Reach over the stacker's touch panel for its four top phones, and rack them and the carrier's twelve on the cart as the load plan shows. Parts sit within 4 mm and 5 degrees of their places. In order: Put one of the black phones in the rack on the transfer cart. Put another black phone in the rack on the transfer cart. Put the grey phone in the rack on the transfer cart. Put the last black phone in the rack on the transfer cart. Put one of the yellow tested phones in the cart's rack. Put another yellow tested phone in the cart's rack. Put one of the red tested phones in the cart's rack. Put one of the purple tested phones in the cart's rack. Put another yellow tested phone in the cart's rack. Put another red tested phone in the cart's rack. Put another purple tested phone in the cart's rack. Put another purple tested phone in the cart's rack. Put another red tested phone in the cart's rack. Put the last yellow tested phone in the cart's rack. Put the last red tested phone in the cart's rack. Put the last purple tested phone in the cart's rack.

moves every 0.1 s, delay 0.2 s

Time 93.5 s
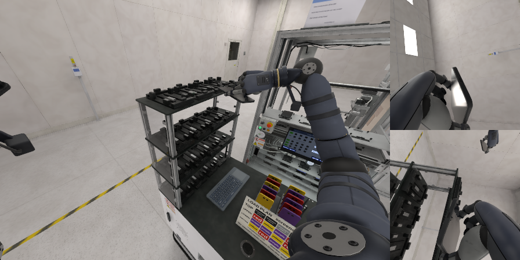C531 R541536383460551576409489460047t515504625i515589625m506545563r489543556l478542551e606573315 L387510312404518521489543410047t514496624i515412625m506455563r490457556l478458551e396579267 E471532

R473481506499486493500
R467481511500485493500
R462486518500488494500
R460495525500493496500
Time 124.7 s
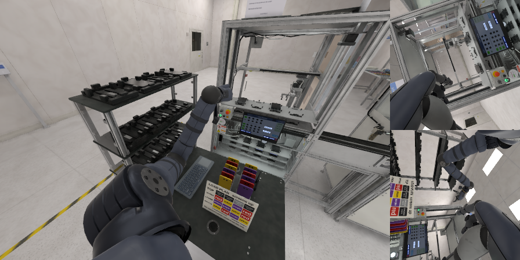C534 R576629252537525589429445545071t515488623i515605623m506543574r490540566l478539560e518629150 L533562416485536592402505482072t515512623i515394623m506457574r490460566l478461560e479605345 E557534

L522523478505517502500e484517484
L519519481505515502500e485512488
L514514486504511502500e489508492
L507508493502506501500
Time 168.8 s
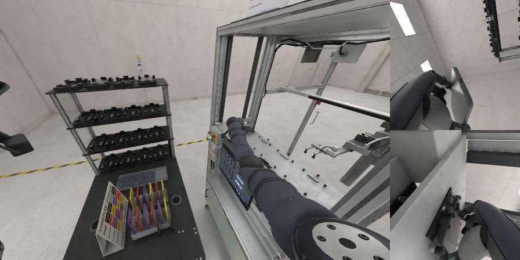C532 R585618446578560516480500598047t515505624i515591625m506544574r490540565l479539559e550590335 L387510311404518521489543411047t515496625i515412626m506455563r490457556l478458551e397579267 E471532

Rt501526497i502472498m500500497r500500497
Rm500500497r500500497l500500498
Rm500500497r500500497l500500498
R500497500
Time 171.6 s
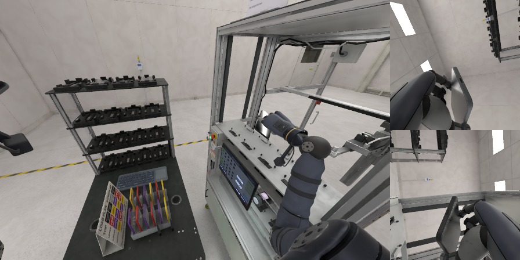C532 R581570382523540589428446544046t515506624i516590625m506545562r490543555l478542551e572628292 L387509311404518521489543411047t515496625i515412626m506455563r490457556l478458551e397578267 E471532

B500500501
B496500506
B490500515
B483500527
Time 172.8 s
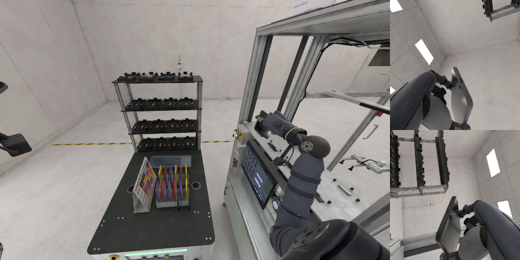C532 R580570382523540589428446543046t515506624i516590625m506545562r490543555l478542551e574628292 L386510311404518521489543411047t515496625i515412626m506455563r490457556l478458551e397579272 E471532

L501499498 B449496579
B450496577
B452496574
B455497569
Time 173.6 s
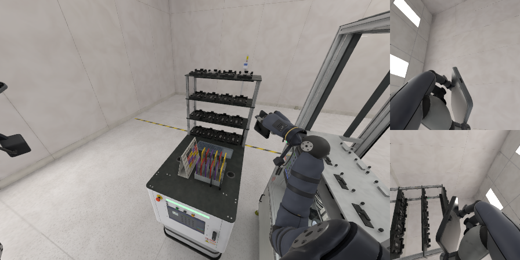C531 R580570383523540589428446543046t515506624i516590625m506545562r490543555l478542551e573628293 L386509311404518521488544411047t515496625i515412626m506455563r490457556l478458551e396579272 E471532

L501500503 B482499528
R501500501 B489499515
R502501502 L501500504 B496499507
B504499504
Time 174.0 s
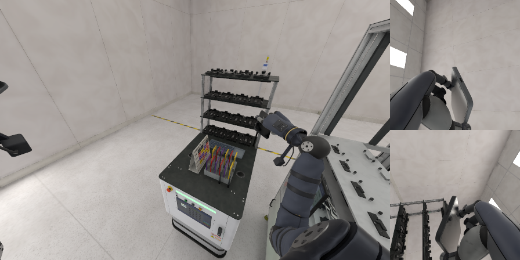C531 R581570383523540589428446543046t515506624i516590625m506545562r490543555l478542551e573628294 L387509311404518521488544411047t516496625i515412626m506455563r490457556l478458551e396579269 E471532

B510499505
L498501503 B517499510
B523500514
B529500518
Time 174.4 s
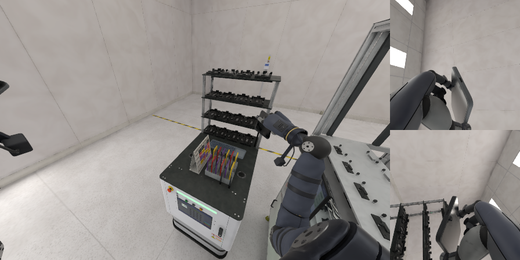C531 R581570382523540589428446543046t515506624i516590625m506545562r490543555l478542551e572628292 L387509311404518521488543411047t516496625i515412626m506455563r490457556l478458551e396579267 E471532

B535500519
R499499501500501500500 B541500520
R499500501 L499500501t499474498 B546501524
B551501527
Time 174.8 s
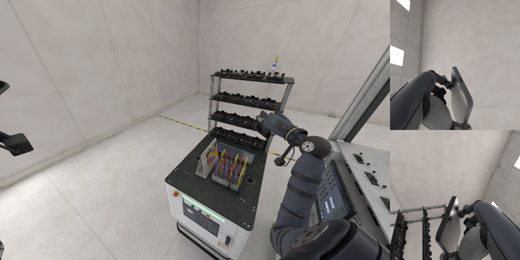C531 R581570382523540589428446543046t515506624i516590625m506545562r490543555l478542551e574628291 L387509312404518521489544411047t516496625i515412626m506455563r490457556l478458551e398579267 E471532

R497500501 B556502527
B560502528
B564502529
B567502528
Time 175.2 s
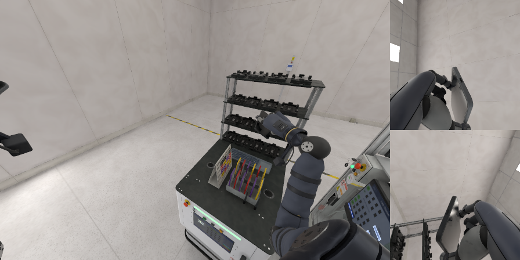C531 R581570382523540588428446544046t515506624i516590625m506545562r490543555l478542551e574628289 L387509311404518521489543411047t515496625i515412626m506455563r490457556l478458551e398578266 E471532

B570503530
B572503531
B573503530
B574503529
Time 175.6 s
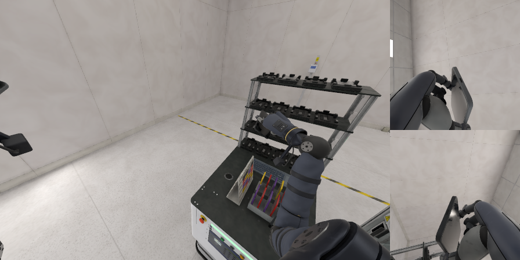C532 R581570382523540588428446544046t515506624i516590625m506545562r490543555l478542551e575628288 L387509311404518521489543411047t515496625i515412626m506455563r490457556l478458551e398578265 E471532

B575503529
B575503528
B573503528
R500499499 B572503527
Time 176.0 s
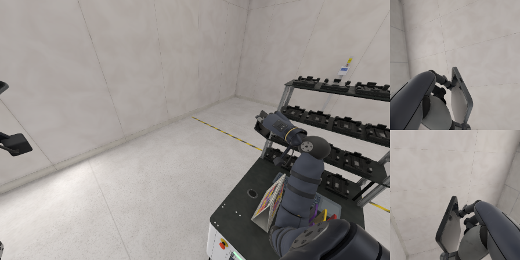C532 R581570382524540588428446544046t515506624i516590625m506545562r490543555l478542551e575628288 L387509311404518521489543411047t515496625i515412626m506455563r490457556l478458551e399578265 E471532

B570502525
B568502524
B565502525
B561502524
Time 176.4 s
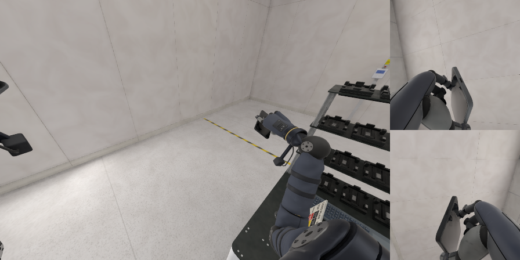C532 R581570382524540588428446544046t515506624i516590625m506545562r490543555l478542551e575628288 L387510311404518521489543411047t515496625i515412626m506455563r490457556l478458551e399578265 E471532

B557502522
B553502520
B548501517
R502498497 L502499498 B542501514
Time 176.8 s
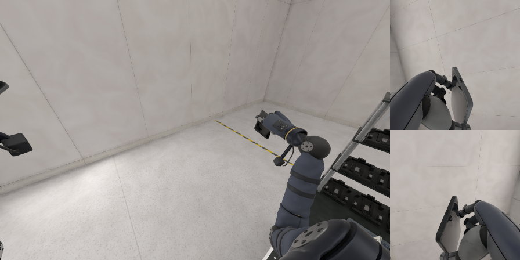C532 R581570382524541588428446544046t515506624i516590625m506545562r490543555l478542551e575628289 L387510311404518521489543411047t515496625i515412626m506455563r490457556l478458551e398578265 E471532

B537501514
R502499497 B531501513
B525501509
B518501506
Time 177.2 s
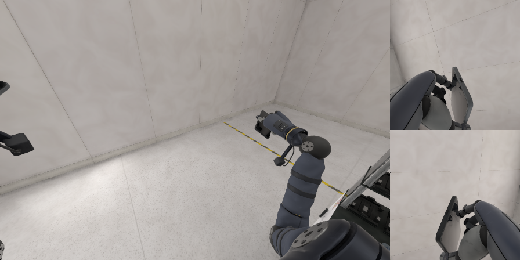C532 R581570382524540588428446544046t515506624i516590625m506545562r490543555l478542551e574628290 L387510312404518521489543411047t515496625i515412626m506455563r490457556l478458551e398578266 E471532

L501498496 B512501503
hold
hold
hold
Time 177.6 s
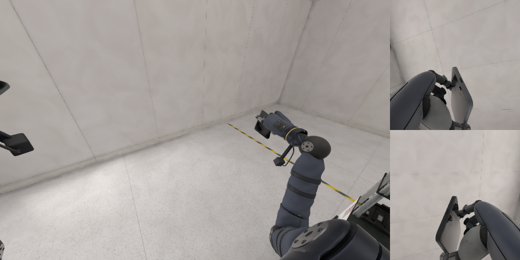C532 R581570382524540588428446544046t515506624i516590625m506545562r490543555l478542551e573628291 L387510312404518521489543411047t515496625i515412626m506455563r490457556l478458551e397578266 E471532

hold
hold
hold
hold
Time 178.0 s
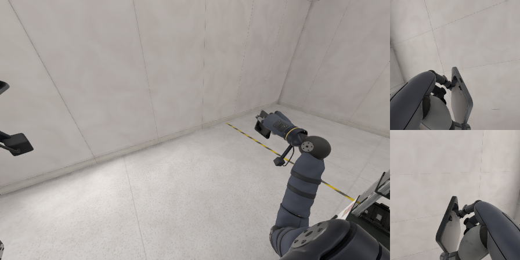C531 R581570382523540588428446544046t515506624i516590625m506545562r490543555l478542551e572628293 L387509312404518521489543411047t515496625i515412626m506455563r490457556l478458551e396578268 E471532

hold
hold
hold
B500500500
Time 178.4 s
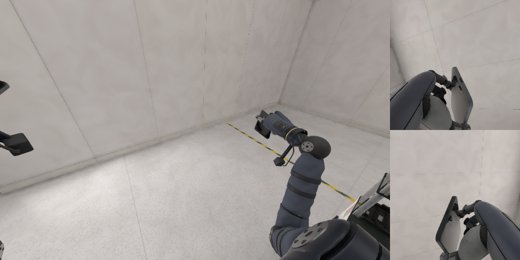C532 R581570382524540588428446544046t515506624i516590625m506545562r490543555l478542551e573628292 L387510312404518521489543411047t515496625i515412626m506455563r490457556l478458551e397578267 E471532

B501500498
B504500493
B508500487
B512500479
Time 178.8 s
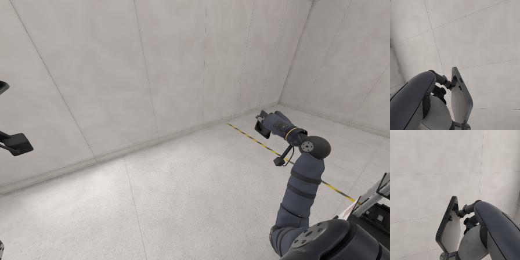C531 R581570382524540588428446544046t515506624i516590625m506545562r490543555l478542551e572628292 L387509312404518521489543411047t515496625i515412626m506455563r490457556l478458551e397578267 E471532

B516500472
R501501501 L501500503 B519499466
B522499460
B525499455
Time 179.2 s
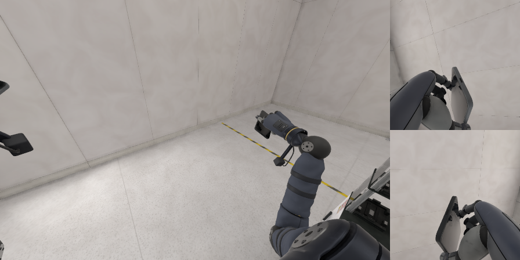C531 R581570382524540588428446544046t515506624i516590625m506545562r490543555l478542551e572628292 L387509312404518521489543411047t515496625i515412626m506455563r490457556l478458551e397578266 E471532

B529498449
R501499500 B532498443
B535497439
L501500502 B538497436
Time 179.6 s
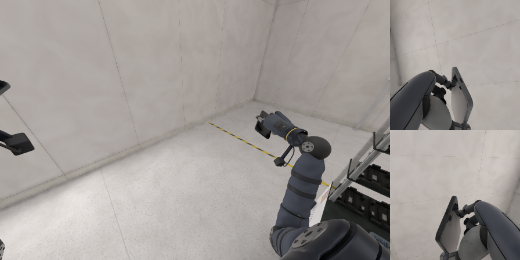C531 R581570382524540588428446544046t515506624i516590625m506545562r490543555l478542551e572628293 L387509312404518521489544411047t515496625i515412626m506455563r490457556l478458551e397578264 E471532

B541497432
R501500500 B543496429
B545496425
B547495424
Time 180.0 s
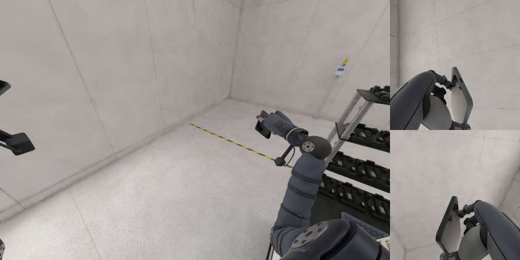C531 R581570382524540588428446544046t515506624i516590625m506545562r490543555l478542551e572628292 L387509312404518521489543411047t515496625i515412626m506455563r490457556l478458551e397578263 E471532

Ri501474498 B549495423
B551495421
B552495420
R501500500 L501500501 B553495418
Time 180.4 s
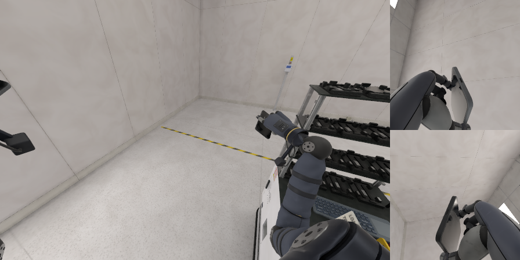C531 R582570382524540588428446544046t515506624i516590625m506545562r490543555l478542551e572628292 L387509312404518521489543411047t515496625i515412626m506455563r490457556l478458551e397578262 E471532

B554495417
B555495416
B555495415
B555495415
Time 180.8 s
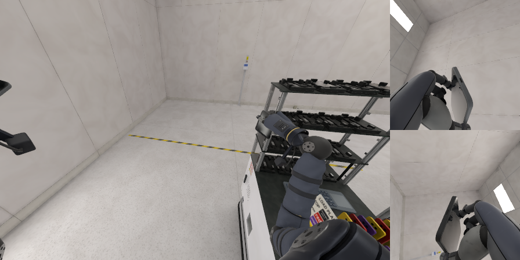C531 R582570382524540588428446544046t515506624i516590625m506545562r490543555l478542551e572628292 L387510312404518521489543411047t515496625i515412626m506455563r490457556l478458551e397578262 E471532

B555495415
R502500499 B555494415
B554495416
B553495419
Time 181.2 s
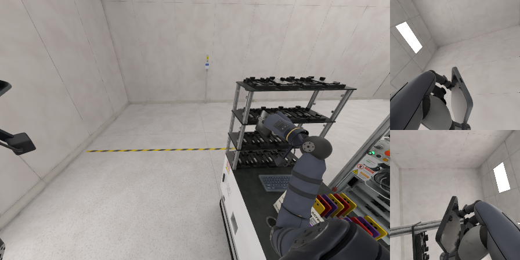C532 R582570382524540588428446544046t515506624i516590625m506545562r490543555l478542551e572628292 L387510312404518521489543411047t515496625i515412626m506455563r490457556l478458551e397578261 E471532

B552495420
B551495420
R501499499 B549495424
B547495428
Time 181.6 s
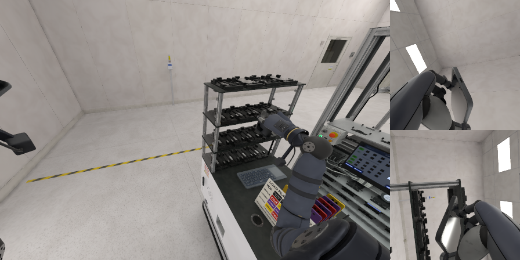C532 R582570382524540588428446544046t515506624i516590625m506545562r490543555l478542551e572628292 L387510312404518521489543411047t515496625i515412626m506455563r490457556l478458551e397578262 E471532

B546496432
B544496437
R500499499 B541497440
L500499498 B538497444
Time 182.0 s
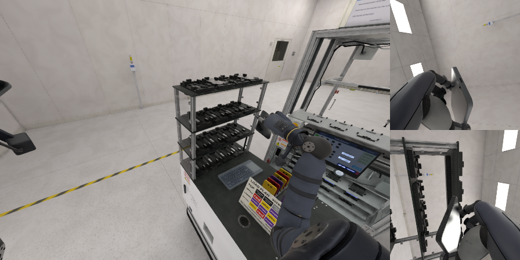C532 R582570382523540588428446544046t515506624i516590625m506545562r490543555l478542551e572628291 L387510312404518521489543411047t515496625i515412626m506455563r490457556l478458551e397578262 E471532

L501498497 B536497449
B533498453
B530498459
B527498464
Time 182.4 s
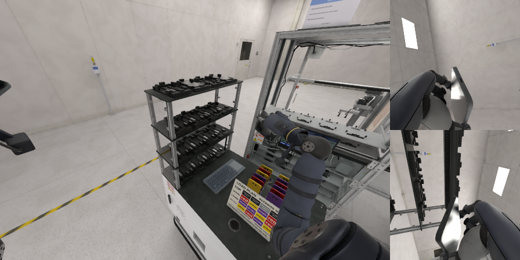C532 R582570382524540588428446544046t515506624i516590625m506545562r490543555l478542551e572628292 L387510312404518521489543411047t515496625i515412626m506455563r490457556l478458551e397578263 E471532

R499499498 L500499497 B524499469
B520499475
B516499478
B513499482
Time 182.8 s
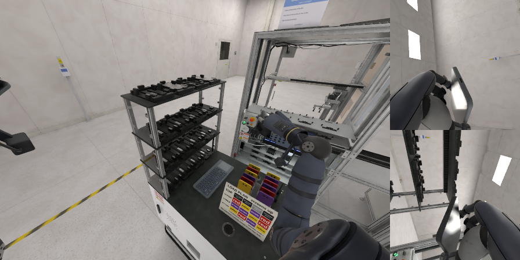C532 R581570382523541588428446544046t516506624i516590625m506545562r490543555l478542551e572628291 L387509312404518521489543411047t515496625i515412626m506455563r490457556l478458551e397578265 E471532

R500498498 L500499496 B510499487
B507499492
B503499496
hold
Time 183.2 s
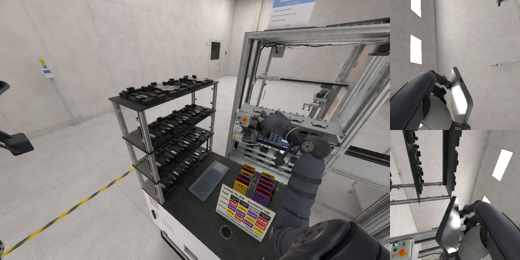C532 R581570382523540588428446544046t515506624i516590625m506545562r490543555l478542551e572628292 L387509311404518521489543411047t515496625i515412626m506455563r490457556l478458551e397578266 E471532

hold
hold
hold
hold
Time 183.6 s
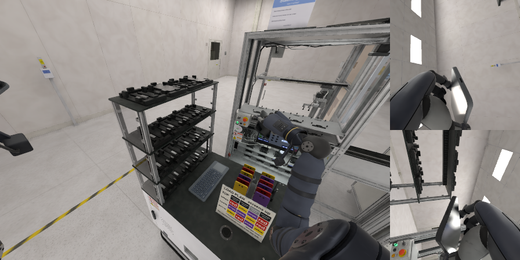C531 R581570382524540588428446544046t515506624i516590625m506545562r490543555l478542551e573628293 L387509311404518521489543411047t515496625i515412626m506455563r490457556l478458551e397578267 E471532

hold
hold
hold
hold
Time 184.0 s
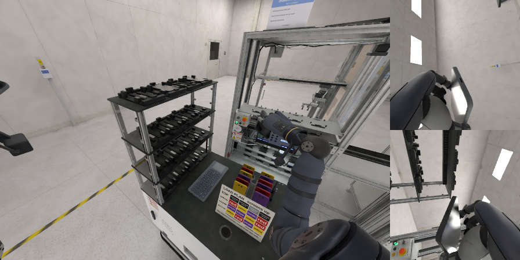C532 R581570382524540588428446544046t515506624i516590625m506545562r490543555l478542551e573628292 L387510311404518521489543411047t515496625i515412626m506455563r490457556l478458551e396578267 E471532

R487493497500495498500 B500500500
R473487495499489495500
R463482494499485493500
R459480493499484493500e514485517
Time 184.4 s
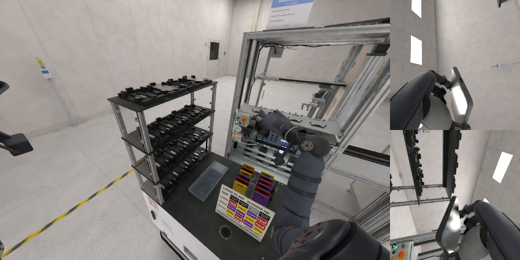C532 R577568382520540589425448540046t515506624i515590625m506545562r490543555l478542551e573628293 L387509311404518521489543411047t515496625i515412626m506455563r490457556l478458551e396578267 E471532

R457479493499483493500e513482521
R456479493499482492500e513479523
R456479493499482492500
R457479494499482493500
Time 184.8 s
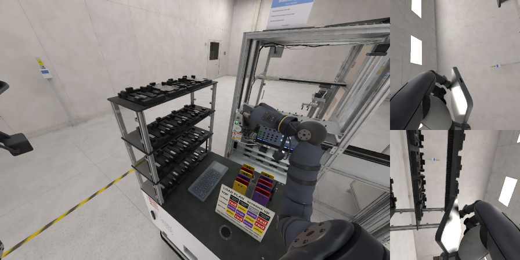C532 R559560379503540591412457521046t516506624i515590625m506545562r490543555l478542551e580621299 L387509311404518521489543411047t515496625i515412626m506455563r490457556l478458551e397578267 E471532

R457479494499482493500
R456478494499482492500
R456478493499482492500e502466529
R456478493499482493500e497466529
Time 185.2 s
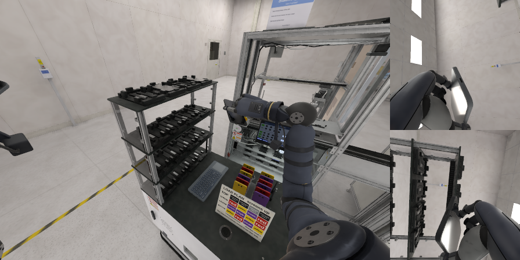C532 R539552377484543589405469498046t516506624i515590625m506545562r490543555l478542551e585610310 L387509311404518521489543411047t515496625i515412626m506455563r490457556l478458551e396578267 E471532

R456478494499482493500e492465529
R456478495499482493500e487464529
R456477495499482493500e480465529
R456477494499482493500e470467529
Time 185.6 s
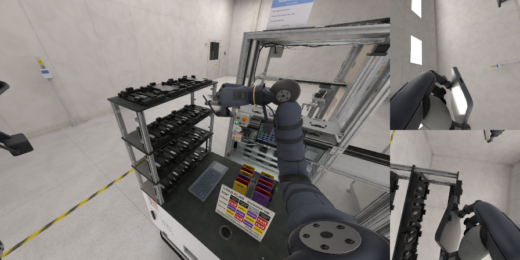C532 R520543374467548582406480474046t516506624i515590625m506545562r490543555l478542551e585595322 L387510311404518521489543411047t515496625i515412626m506455563r490457556l478458551e397579267 E471532

R455477494499482493500
R454477494499482493500
R454478494499482493500
R454479495499483493500t499526497
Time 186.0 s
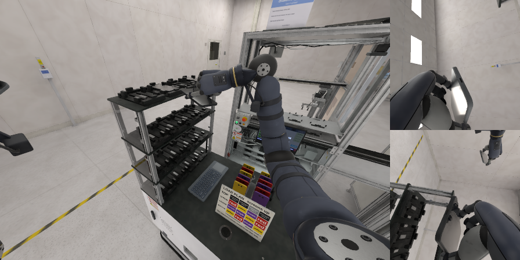C532 R500534372453554570414490450046t516506624i515590625m506545562r490543555l478542551e573580334 L387509311404518521489543411047t515496625i515412626m506455563r490457556l478458551e396578267 E471532

R453481500500484493500
R452485505500486494500
R453493513500491496500
R455500520500495498500
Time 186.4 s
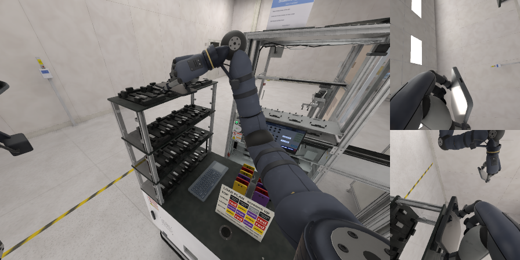C532 R480526371444560556428498431046t514506624i516590625m506545562r490543555l478542551e555566341 L387509311404518521489543411047t515496625i515412626m506455563r490457556l478458551e397578267 E471532

R459505525t502526497
R462506527
R466505526
R469503524
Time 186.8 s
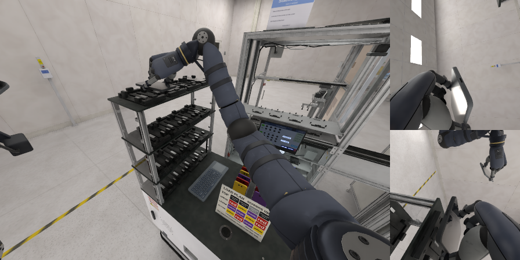C532 R461527380442563552433499426046t514506624i516590625m506545562r490543555l478542551e539556342 L387510311404518521489543411047t515496625i515412626m506455563r490457556l478458551e397578267 E471532

R472501521
R477500517
R487500510
hold
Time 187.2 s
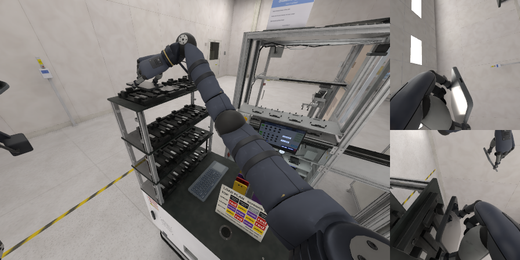C532 R447528389442563552433499426046t515506624i516590625m506545562r490543555l478542551e527548339 L387510311404518521489543411047t515496625i515412626m506455563r490457556l478458551e397578267 E471532

R502499500
hold
hold
hold
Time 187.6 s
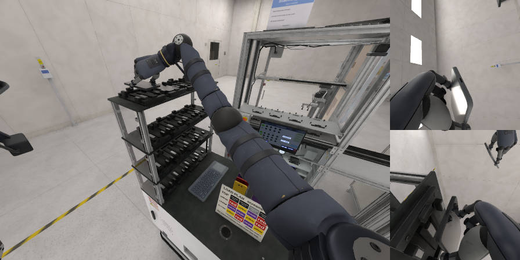C532 R445529391442562552433499426046t515506624i516590625m506545562r490543555l478542551e524545338 L387509311404518521489543411047t515496625i515412626m506455563r490457556l478458551e397578267 E471532

R493508504
R488516509500500501500
R490515508
R495509505
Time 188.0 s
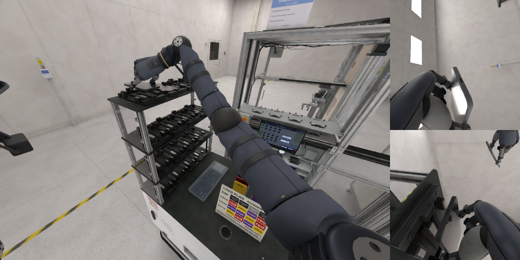C531 R443531393442562552433499426046t515506624i516590625m506545562r490543555l478542551e523545338 L387509311404518521489543411047t515496625i515412626m506455563r490457556l478458551e397578267 E471532

R498508501
R500509499
R501509499
R501507499
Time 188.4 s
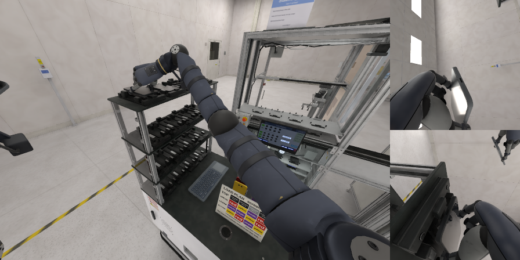C532 R441536395441562552433499426046t515506624i516590625m506545562r490543555l478542551e522547338 L387510311404518521489543411047t515496625i515412626m506455563r490457556l478458551e397578267 E471532

hold
hold
hold
hold
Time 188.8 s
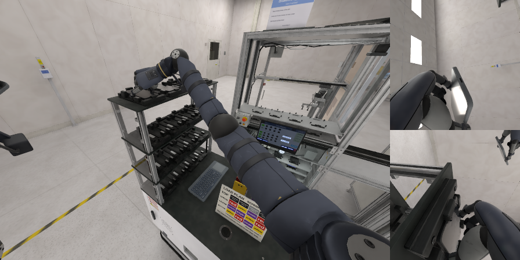C532 R441539395441562552433499426046t515506624i516590625m506545562r490543555l478542551e523551338 L387510311404518521489543411047t515496625i515412626m506455563r490457556l478458551e397578267 E471532

hold
hold
hold
R501499499
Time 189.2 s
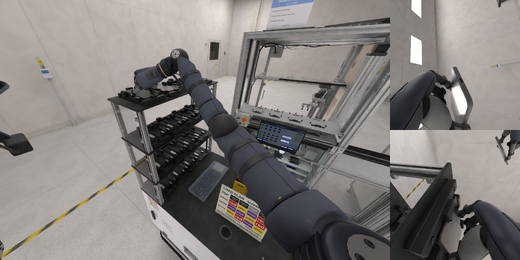C532 R441539395441562552433499426046t515506624i515590625m506545562r490543555l478542551e523551338 L387509311404518521489543411047t515496625i515412626m506455563r490457556l478458551e397578267 E471532

hold
hold
R501498499
R501497499
R502496498
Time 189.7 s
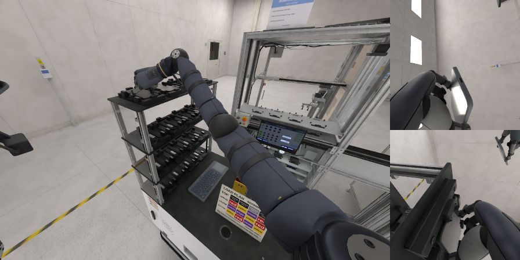C532 R441539395441562552433499426046t515506624i515590625m506545562r490543555l478542551e523551338 L387510311404518521489543411047t515496625i515412626m506455563r490457556l478458551e397578267 E471532

R503497498
R503499498
R503501498499500500500t502526498
R503502498
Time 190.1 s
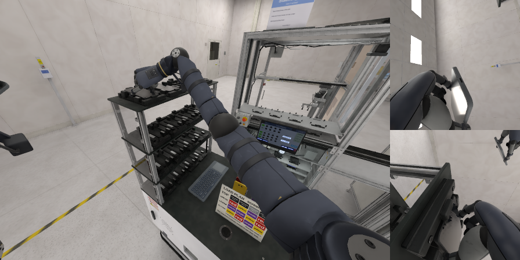C532 R441538394441562552433499426046t515506624i515590625m506545562r490543555l478542551e523550338 L387510311404518521489543411047t515496625i515412626m506455563r490457556l478458551e397578267 E471532

hold
R502500498
hold
hold
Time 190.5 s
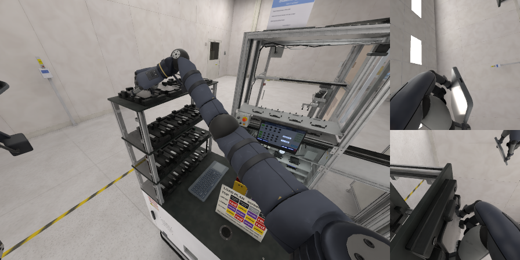C532 R441539394441562552433498426046t515506624i515590625m506545562r490543555l478542551e523551338 L387510311404518521489543411047t515496625i515412626m506455563r490457556l478458551e397578267 E471532

hold
Rt501514500i500487500
Rt499500500i500499500
Rt500499500i500502500
Rt500498500i500503500
Rt500497500i500503500
Rt500491500i500507500m500499503r500499502l500499501
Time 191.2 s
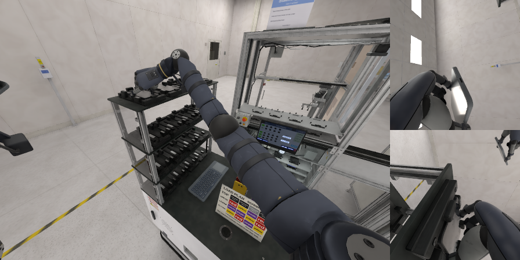C532 R441539394441562552433498426049t514504625i515592625m506545562r490543555l478542551e523551338 L387510311404518521489543411047t515496625i515412626m506455563r490457556l478458551e397578267 E471532

Rt500485498i500512498m500499507r500496503l501497503
Rm500499509r500499505l501498505
Rr500499504
Rt501497500m500500505r500500507
